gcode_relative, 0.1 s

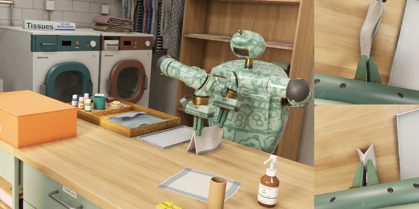R 546 -45 86, 0 0 -100, -24 -97 0, 5. L 395 -8 95, 34 -8 -94, -22 -97 0, 5. Base. Camera 1981 562 545, -85 -48 -22, -50 86 8

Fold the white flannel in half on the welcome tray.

T1 G91 G1 X-0.6 Y-4.5 Z7.8 A0.0 B0.0 C-0.4 S4.7
T2 G91 G1 X-0.4 Y-5.1 Z6.6 A0.2 B0.1 C-0.5 S4.2
